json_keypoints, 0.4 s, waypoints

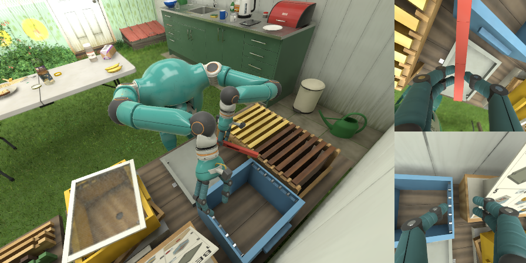R 740 -65 1020, 53 -9 -84, 23 -94 25, 46, tips 0 -32 145, 12 31 146, -12 31 146. L 449 107 915, 4 -13 -99, 67 -73 13, 11, tips 0 13 144, 12 -15 146, -12 -15 146. Base. Camera 933 -159 1528, -68 21 -70, 37 93 -8
{"right": {"points": [676.0, -54.7, 1121.1, 732.0, -34.6, 1011.8, 747.1, -96.3, 1027.9], "thumb": [0.0, -31.6, 145.2], "index": [11.5, 31.1, 146.5], "middle": [-11.5, 31.1, 146.5]}, "left": {"points": [444.3, 122.4, 1034.1, 460.0, 95.1, 917.2, 438.9, 118.0, 913.3], "thumb": [0.0, 13.5, 143.9], "index": [11.5, -14.9, 145.9], "middle": [-11.5, -15.2, 145.8]}, "base": [0.0, 0.0, 0.000]}

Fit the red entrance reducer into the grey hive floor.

{"right": {"points": [676.1, -55.1, 1120.9, 732.1, -35.2, 1011.7, 747.1, -96.4, 1027.6], "thumb": [0.0, -32.3, 145.5], "index": [11.5, 30.5, 146.8], "middle": [-11.5, 30.5, 146.8]}, "left": {"points": [381.1, 19.2, 983.1, 392.9, 6.6, 863.9, 374.1, 14.7, 863.0], "thumb": [0.0, -14.6, 127.5], "index": [11.5, 9.4, 134.4], "middle": [-11.5, 9.7, 133.8]}}
